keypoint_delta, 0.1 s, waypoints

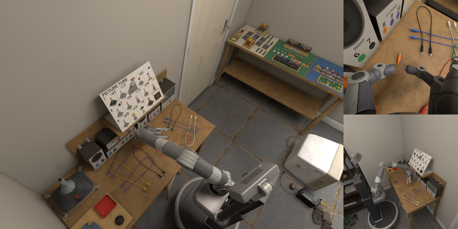R -54 1385 844, 23 76 61, 97 -12 -23, 22, tips 0 -24 158, 30 125 157, 0 22 160, -30 125 157. Camera 1460, 6 81 59, 100 -7 0

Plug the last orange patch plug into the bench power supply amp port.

R499505503508500499499501499t500500500i500500500m500499500r500500500
